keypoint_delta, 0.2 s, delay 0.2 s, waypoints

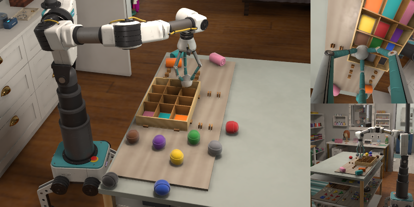R 100 1026 1730, -1 100 0, -90 -1 44, 38, tips 0 -25 199, 22 12 199, -22 13 199. Base. Camera 1158, -2 56 83, 100 4 0

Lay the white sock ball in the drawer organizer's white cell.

R521511541493500515512501487t500509498i486493496m513493496 B500500500
